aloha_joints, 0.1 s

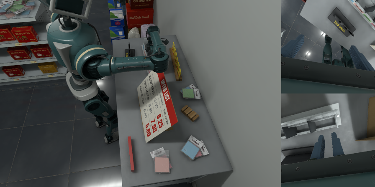R joints 96 36 -101 101 -89 82 89, 470 -140 187, 5 -2 -100, -41 -91 0, 18. L joints 142 43 -125 103 -54 87 -132, 421 218 379, 0 0 -100, 1 -100 0, 110. Torso joints 484. Base. Camera -68 -825 993, 30 48 -82, 84 -54 0
[2.476, 0.750, -2.181, 1.796, -0.949, 1.526, -2.301, 1.00, 1.681, 0.626, -1.758, 1.758, -1.560, 1.434, 1.553, 0.16, 0.484, 0.000, 0.000, 0.000]

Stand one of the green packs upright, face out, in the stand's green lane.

[2.476, 0.751, -2.181, 1.796, -0.949, 1.526, -2.302, 1.00, 1.681, 0.625, -1.758, 1.756, -1.560, 1.434, 1.553, 0.16, 0.484, 0.000, 0.000, 0.000]
